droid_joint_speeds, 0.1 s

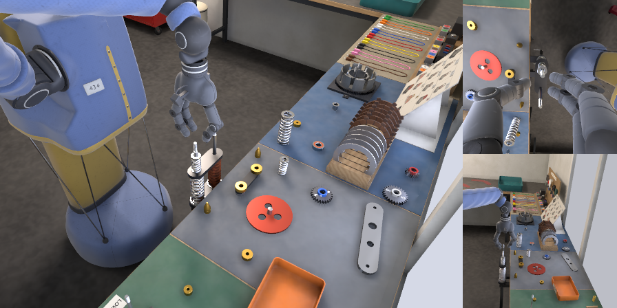R joints 144 28 -120 113 -71 42 -9, 644 -108 205, 0 0 -100, -100 3 0, 34, tips 0 -29 176, 15 27 178, -15 28 178. Torso joints 459. Base. Camera 1088 -664 782, -38 63 -68, 84 54 3

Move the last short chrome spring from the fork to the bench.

[-0.25, 0.06, -0.03, 0.23, 0.19, -0.35, 0.23, 0.77, 0.000, 0.000, 0.000, 0.000, 0.000, 0.000, 0.000, 0.000, 0.000, -0.001, 0.000, 0.000, 0.00]
